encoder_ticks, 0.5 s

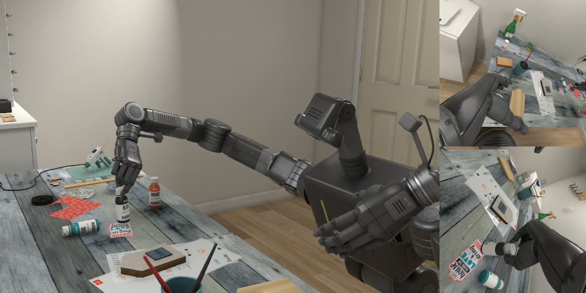R joints -30 119 68 69 138 -80 -91, 628 -386 893, 41 1 -91, 0 100 1, 14, tips 15 24 124, 15 62 125, 6 44 71, -10 40 63, -22 40 57. L joints 89 72 -7 119 114 -92 98, 432 241 998, -2 -88 -47, -90 -19 39, 96, tips 15 12 123, 21 -106 124, 4 -106 125, -13 -107 122, -28 -104 102. Torso joints 54. Camera 1010 806 1304, -49 -84 -23, -87 50 1
1703,3398,2824,2830,3613,1142,1013,14,15,24,124,15,62,125,6,44,71,-10,40,63,-22,40,57,3058,2864,1971,3404,3339,1001,3161,96,15,12,123,21,-106,124,4,-106,125,-13,-107,122,-28,-104,102,54

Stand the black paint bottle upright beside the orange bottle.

1850,3099,2836,3112,3523,1098,1057,0,15,28,124,16,58,124,6,44,71,-10,40,63,-21,40,56,3058,2863,1969,3403,3338,1001,3160,96,15,12,123,21,-106,124,4,-106,125,-13,-107,122,-28,-104,102,54
